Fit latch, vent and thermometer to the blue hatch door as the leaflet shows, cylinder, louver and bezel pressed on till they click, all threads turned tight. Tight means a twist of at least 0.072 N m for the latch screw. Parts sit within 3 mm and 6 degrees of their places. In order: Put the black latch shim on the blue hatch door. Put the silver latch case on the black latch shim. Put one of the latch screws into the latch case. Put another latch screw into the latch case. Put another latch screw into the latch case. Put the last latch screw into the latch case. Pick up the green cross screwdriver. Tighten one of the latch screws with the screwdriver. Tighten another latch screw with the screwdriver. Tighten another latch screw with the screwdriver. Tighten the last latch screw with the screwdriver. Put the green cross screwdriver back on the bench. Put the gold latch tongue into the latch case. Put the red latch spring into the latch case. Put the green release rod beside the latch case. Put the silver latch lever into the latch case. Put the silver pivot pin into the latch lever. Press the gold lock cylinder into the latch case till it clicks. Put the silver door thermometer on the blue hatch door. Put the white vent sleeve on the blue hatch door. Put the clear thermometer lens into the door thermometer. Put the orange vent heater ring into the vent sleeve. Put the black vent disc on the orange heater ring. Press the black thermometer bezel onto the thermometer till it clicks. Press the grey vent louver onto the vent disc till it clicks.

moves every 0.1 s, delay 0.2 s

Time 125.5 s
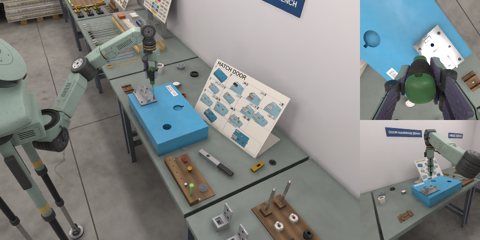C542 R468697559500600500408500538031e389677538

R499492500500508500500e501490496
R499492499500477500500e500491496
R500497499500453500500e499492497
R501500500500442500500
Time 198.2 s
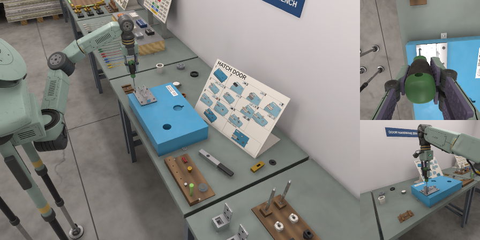C542 R440697574500600500598500520030e364671539

R500501500500526500500
R500501500500509500500
hold
hold
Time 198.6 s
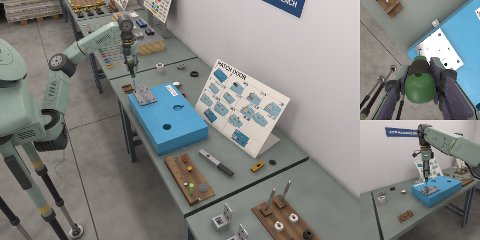C542 R440697574501600500597499477030e364673540

R500502501500509501500
R500502501499518501500
R500503501499520501500e504507503
R500503500500520501500
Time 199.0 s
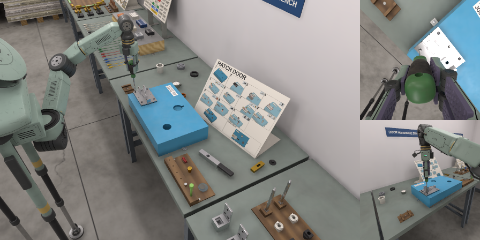C542 R440697574501600500595500468030e364673540

R500503500500520501500
R500503501500520501500e499498499
R499503501500520501500e497493497
R499503501500520501500
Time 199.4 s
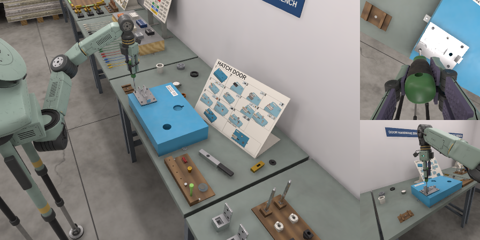C542 R440697575500600500579500438030e365675541

R500503501500520501500
R500503501500519501500
R500503500500520501500
R500503500500520501500
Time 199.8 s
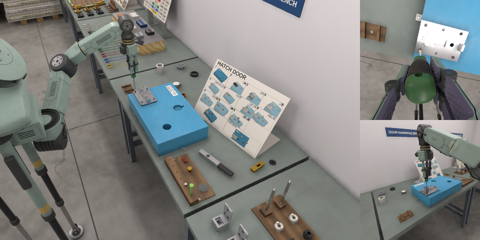C542 R440697575500600500557499418030e365674541

R500503501500520501500
R500503501500520501500
R500503501500519500500
R499503501500520500500e498498499
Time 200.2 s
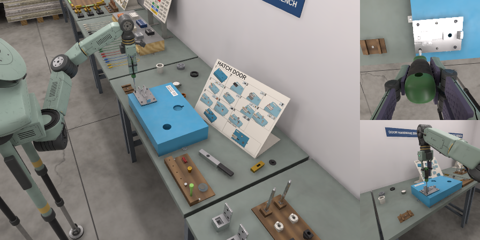C542 R440697575500600500529500404030e366675541

R500503501500520501500e497493496
R500503500500519501500
R500503500501515501500
R500503501500509500500
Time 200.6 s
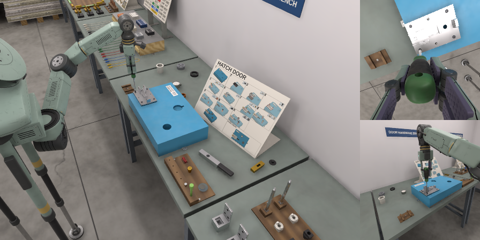C542 R440697575500600499504499400030e365674540

R500500501500497500500
hold
hold
hold
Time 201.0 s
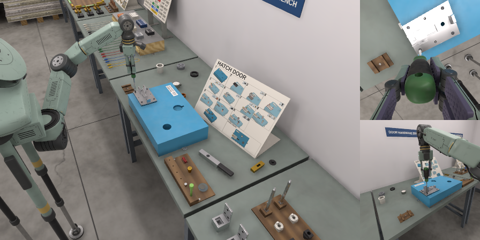C542 R440697575500600499498499400030e365674540

hold
R500501500500504500500
R500502500501508500500
R500502500501510500500
R500502501500510500500
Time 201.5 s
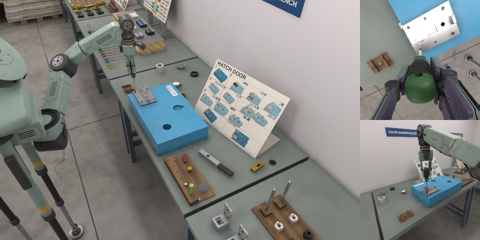C542 R440697575500600500494500400030e365674541

R500502501500507500500
R500502500
hold
hold
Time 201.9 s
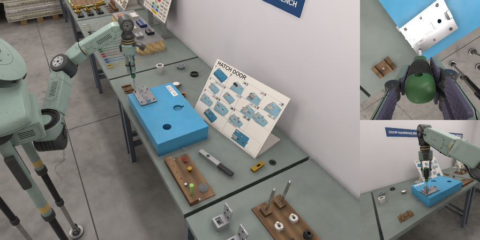C542 R440697575500600499484500401030e365674541

R500493500
R501485499500498500500
R503483494501484500500
R505492489501467500500
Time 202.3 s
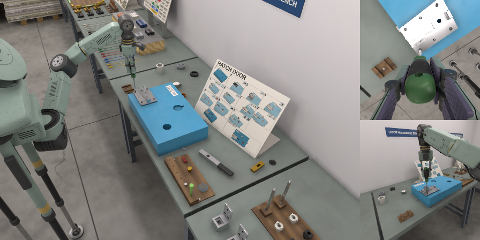C542 R440696575500600499484499401030e366673540

R507500486500455500500
R508501483499447500500
R508499482500444500500
R509499482500443500500
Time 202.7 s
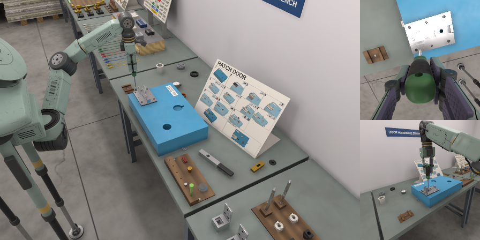C542 R442693570500600500536500407030e366669538

R509500483499444500500
R508500483500446500500e501496498
R508499483500446500500e501497498
R509500483500446499500e503500500
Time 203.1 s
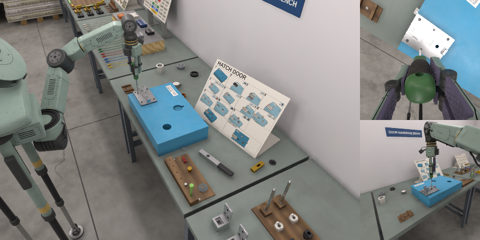C542 R446693562500600500594500466030e366664535

R508500484500447500500e503497498
R507500485499451500500e504499499
R506499487499460500500e503501500
R505500491500470500500e502498499
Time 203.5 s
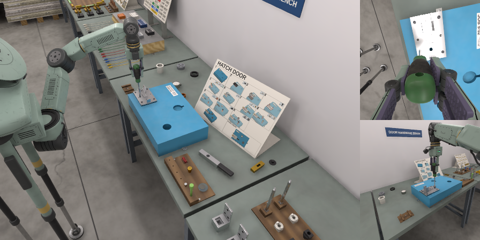C542 R449693555500600500590500543030e367663535

R503502494500482500500
R501504496500490500500
R501503499500495500500
hold
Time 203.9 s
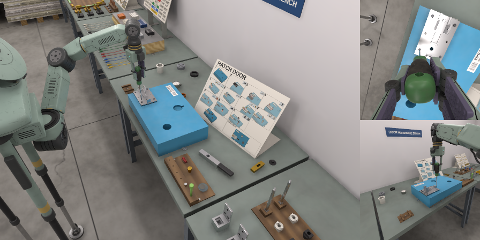C542 R451694551500600500566500575030e367662534

hold
hold
R500501500
R500503500
R500505500
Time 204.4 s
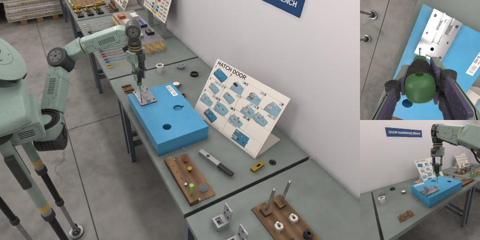C542 R451694551500600500564500577030e368662534

R500507500500504499500
R500505500500525499500
R500502500500547500500
R500502500500557500500
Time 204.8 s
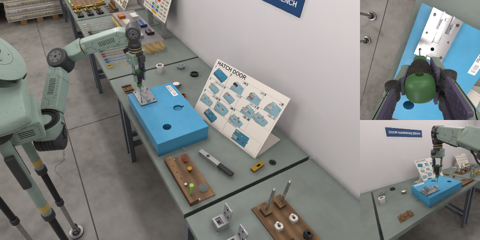C542 R451696551500600500576499565030e367664536

R500502500500560500500
R500502500500558500500
R500502500500559500500
R499502501499559500500e502510504
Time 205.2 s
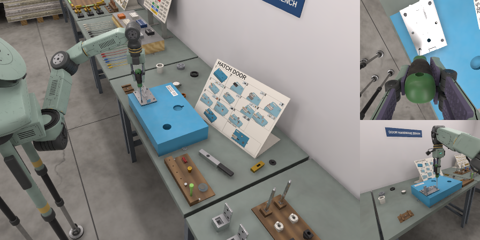C542 R451696551500600501599500484030e369671539

R499501501499560500500e501506502
R500499500500558500500e501502501
R500499500501558500500e500499500
R500500500501559500500e499498499
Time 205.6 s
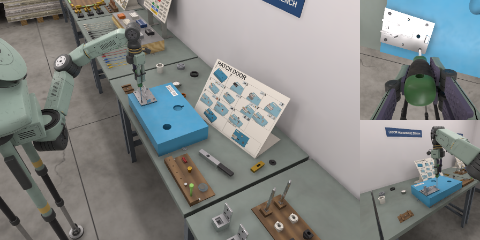C542 R451697551500600499548499413030e370674540

R500500501500559500500e499498499
R500499500500558500500
R500500500500560500500e500499500
R500500500500558500500
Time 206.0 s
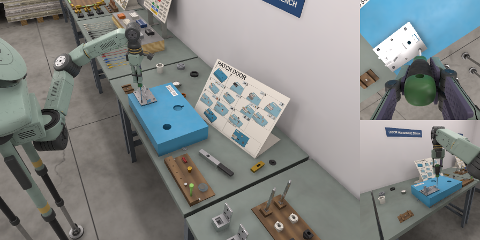C542 R451697551500600500462500408030e370674541

R500500500500559500500e499498499
R501500500500559500500
R500500500500560500500e500499499
R500500500500559500500e499498499
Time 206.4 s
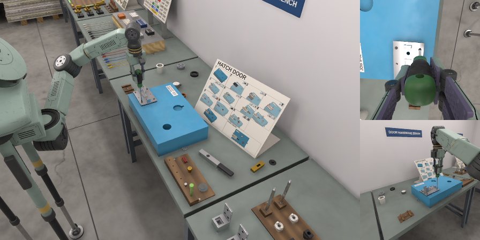C542 R451697551500600500404500471030e370674541

R500500500500558500500e501502501
R500500500500560500500e500500500
R500499500500555500500
R500495500500534500500
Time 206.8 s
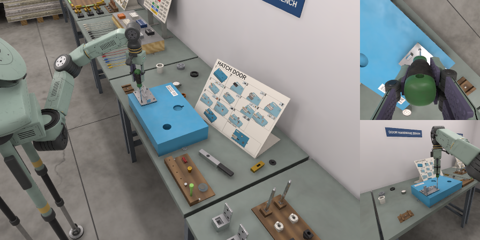C542 R451697551501600500412500548030e370674541

R500492500500509500500
R500493500500477500500
R500496500500453500500
R500499500500442500500e494483492
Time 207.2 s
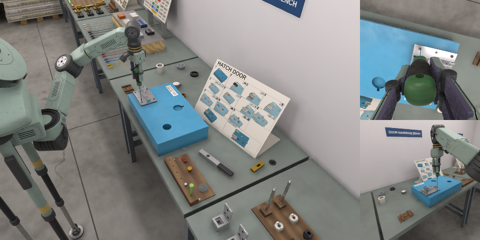C542 R451694551501600500428501569030e371673540

R499500500500442500500
R499500500500441500500e496489494
R500500500500441500500
R500500500499441500500
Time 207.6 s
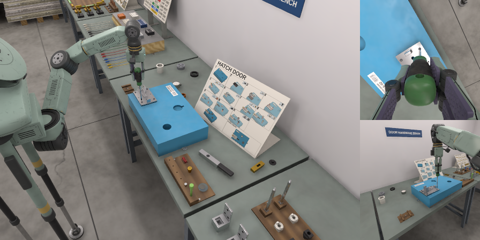C542 R451694551500600500401500488030e368667537

R500499500500442500500e498494497
R500499500500441500500e499497499
R501500499500440500500e500501500
R500500499500441500500e500502501
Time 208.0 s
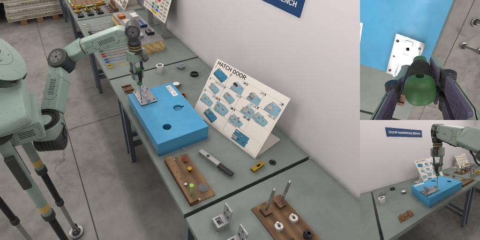C542 R451694551500600500447500415030e367664535

R500500500500442500500e500501500
R500499501500442500500e500499499
R500499500500441500500e500498499
R500500500500440500500e500501501
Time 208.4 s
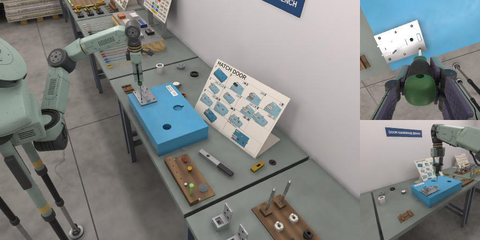C542 R451694551500600500533500405030e368664535

R500500500500441500500e500500500
R500500500500442500500e500502501
R500499500500442500500
R500500500500441500500e499497498
